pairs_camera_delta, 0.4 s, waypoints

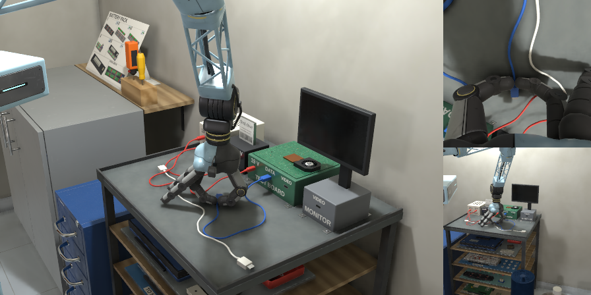R -16 143 1328, -4 91 42, -98 -11 15, 0, tips 0 -18 157, 30 125 157, 0 6 160, -30 125 157. Base. Camera 676, 0 -91 -41

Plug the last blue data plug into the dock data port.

position x=-1 y=-19 z=-6 rotation rx=+0.2 ry=+0.0 rz=+0.0 grip=+1 thumb thumb_x=+0 thumb_y=+3 thumb_z=+0 index index_x=+0 index_y=-7 index_z=+6 middle middle_x=+0 middle_y=-4 middle_z=-2 ring ring_x=+0 ring_y=-3 ring_z=+3 | base forward=+0 left=+0 turn_left=+0.0
